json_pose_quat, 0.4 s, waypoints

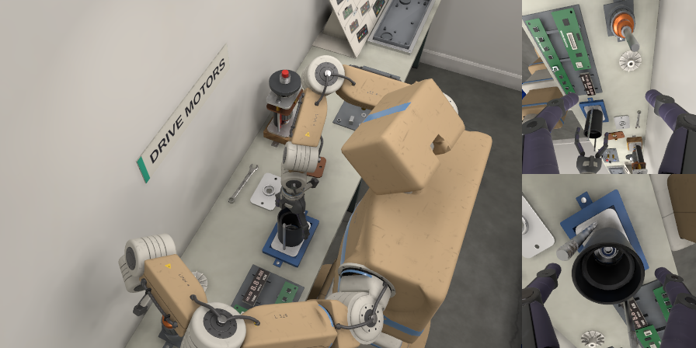R 292 -25 119, 0 2 -100, -87 49 1, 116, tips 0 -67 146, 0 65 147. L 421 334 276, -4 -27 -96, 99 -12 -1, 82, tips 0 53 146, 0 -46 147. Base. Camera 22 613 1388, 28 -49 -83, -89 -45 -4
{"right": {"position": [0.292, -0.025, 0.119], "rotation": [0.005, -0.506, 0.863, 0.006], "gripper": 0.116, "thumb": [0.000, -0.067, 0.146], "index": [0.000, 0.065, 0.147]}, "left": {"position": [0.421, 0.334, 0.276], "rotation": [0.088, 0.740, 0.659, -0.103], "gripper": 0.082, "thumb": [0.000, 0.053, 0.146], "index": [0.000, -0.046, 0.147]}, "base": [0.000, 0.000, 0.000]}

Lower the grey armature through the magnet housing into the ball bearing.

{"right": {"position": [0.293, -0.032, 0.158], "gripper": 0.114, "thumb": [0.000, -0.066, 0.146], "index": [0.000, 0.066, 0.147]}, "left": {"position": [0.462, 0.376, 0.259], "rotation": [0.137, 0.651, 0.737, -0.120], "gripper": 0.057, "thumb": [0.000, 0.040, 0.146], "index": [0.000, -0.034, 0.147]}}
